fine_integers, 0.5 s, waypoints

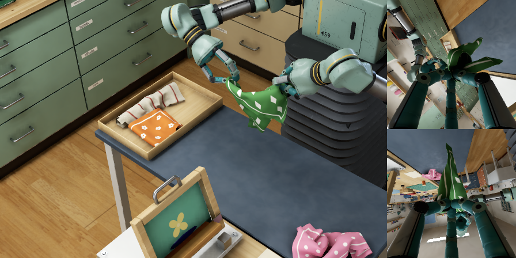R 522 -75 271, -4 86 -51, -74 32 59, 0, tips 0 -10 144, 6 3 143, -6 4 143. L 506 72 318, -8 -79 -60, -5 61 -79, 0, tips 0 11 145, 6 -4 142, -5 -4 142. Base. Camera 1591 826 1324, -53 -53 -66, -68 73 -5
52244,-7493,27099,-10225,22236,12907,0,0,-974,14408,614,326,14299,-551,352,14287,50610,7180,31793,132,-27333,13503,0,0,1062,14460,588,-383,14238,-480,-376,14245,0,0,0

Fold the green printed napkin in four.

51471,-7771,31636,-7260,25367,12469,0,0,90,13826,-708,-395,13413,729,-425,13421,50644,7607,29150,632,-26675,14135,0,0,-118,13828,-612,332,13425,715,434,13411,-4,13,3
